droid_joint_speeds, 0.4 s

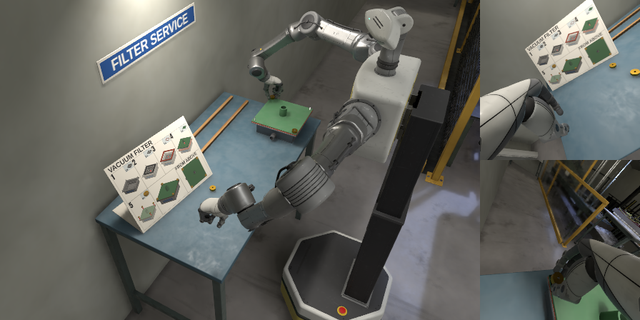R joints 82 47 -125 58 -76 80 -30, 614 -420 101, 0 0 -100, -61 -79 0, 20, tips 16 32 134, 26 68 135, 6 68 135, -11 44 66. L joints 36 109 -92 123 -14 -18 113, 422 504 174, 0 0 -100, -100 0 0, 9, tips 16 -33 134, 16 -69 135, 7 -47 80, -11 -44 71. Torso joints 855. Base. Camera -51 1210 1250, 34 -65 -68, -88 -47 0

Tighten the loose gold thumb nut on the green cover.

[-0.03, -0.01, 0.02, -0.09, 0.08, 0.06, 0.05, 0.96, 0.002, 0.017, -0.007, -0.003, -0.008, -0.005, 0.000, -0.008, -0.005, 0.000, 0.003, -0.012, 0.00, 0.00, 0.00, 0.00, 0.00, 0.00, 0.00, 0.91, 0.000, 0.000, 0.000, 0.000, 0.000, 0.000, 0.000, 0.000, 0.000, 0.000, 0.000, 0.000, 0.000, 0.000, 0.000, 0.000]
